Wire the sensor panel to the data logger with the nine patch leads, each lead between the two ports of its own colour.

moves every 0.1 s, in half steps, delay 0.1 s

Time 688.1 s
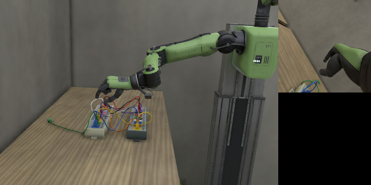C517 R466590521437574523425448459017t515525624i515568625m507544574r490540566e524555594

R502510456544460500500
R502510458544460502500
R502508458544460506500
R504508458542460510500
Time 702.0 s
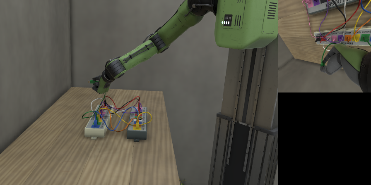C517 R448589590429501570509599508004t516534624i517559626m507545563r490544556e526536596

hold
B499500501
B496500506
B490500516
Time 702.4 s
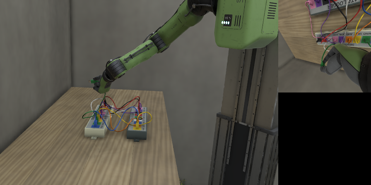C517 R448589590428500570510599510004t516534624i517559626m507545563r490544556e526536596

B483500527
R504498498 B476499535
B470499542
R502498500 B465499548
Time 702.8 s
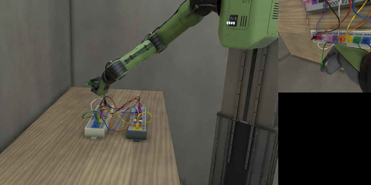C517 R446589578422501562509599511004t516534624i517559626m507545563r490544556e523536592

B461499555
B458499563
B457499568
B456498572
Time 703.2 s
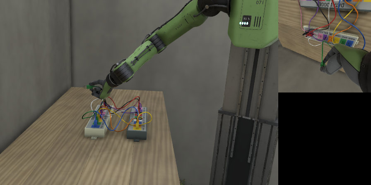C517 R449589561412501547507599512004t516534624i517559626m507545563r490544556e522536588

R500500498 B456498573
B458498570
R500500500502498500500 B461499565
B465499559
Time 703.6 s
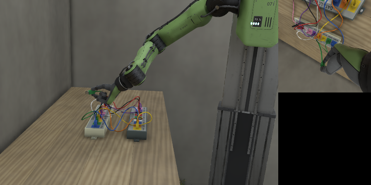C517 R456589539403501526504599513004t516534624i517559626m507545563r490544556e520537582

R498500500500500500500 B469499553
B475500544
B482500532
R500502500 B489500521
